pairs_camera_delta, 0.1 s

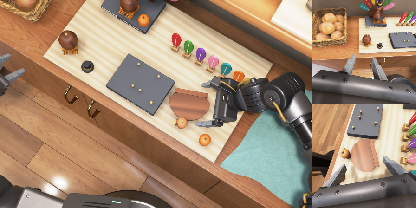R 139 2 1271, -58 11 81, 18 -95 26, 108. L -386 -104 1175, 42 -37 83, 70 71 -4, 45. Camera 1278, 1 -28 -96

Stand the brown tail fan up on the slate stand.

R: position x=-13 y=+3 z=+17 rotation rx=+0.5 ry=+0.0 rz=+0.0 | L: position x=+0 y=+0 z=+0
